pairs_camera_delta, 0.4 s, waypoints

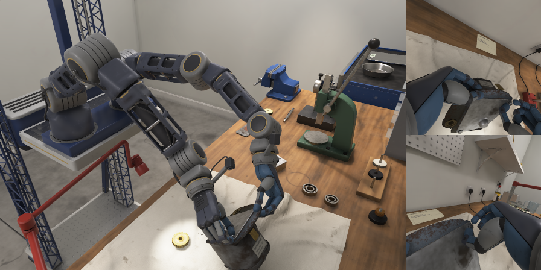R 63 224 683, 59 80 5, -20 21 -96, 6, tips 15 26 91, 15 53 92, 5 36 62, -8 33 56. L 131 175 746, -58 65 -49, -70 -71 -10, 0, tips 13 -35 104, 18 -46 105, 4 -46 105, -11 -46 102. Camera 704, -1 -84 -54

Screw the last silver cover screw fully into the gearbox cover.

R: position x=-1 y=+0 z=+0 rotation rx=-2.2 ry=-3.0 rz=-0.2 grip=-6 thumb thumb_x=+0 thumb_y=+1 thumb_z=+0 index index_x=+1 index_y=-9 index_z=+0 middle middle_x=+0 middle_y=+0 middle_z=+0 ring ring_x=+0 ring_y=+0 ring_z=+0 | L: position x=-4 y=+6 z=+2 rotation rx=+1.0 ry=-0.1 rz=-0.1 thumb thumb_x=-1 thumb_y=-36 thumb_z=-23 index index_x=-2 index_y=+20 index_z=-11 middle middle_x=+1 middle_y=+10 middle_z=-6 ring ring_x=+1 ring_y=+7 ring_z=-3
